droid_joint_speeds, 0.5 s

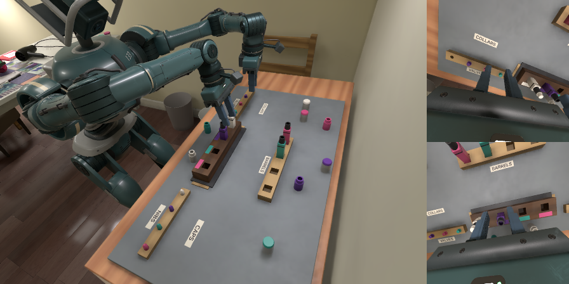R joints 113 8 -100 87 -84 81 79, 484 35 144, 29 -1 -96, 0 -100 1, 38. L joints 98 45 -83 92 96 -103 -124, 491 236 143, 0 1 -100, 15 -99 -1, 28. Torso joints 292. Base. Camera 752 -512 604, -39 63 -67, 89 43 -11

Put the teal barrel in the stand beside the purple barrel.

[-0.16, -0.23, -0.10, -0.79, -0.26, -0.22, -0.48, 0.65, -0.19, 0.13, -0.10, 0.54, -0.09, 0.26, 0.12, 0.74, 0.000, 0.000, 0.000, 0.000]
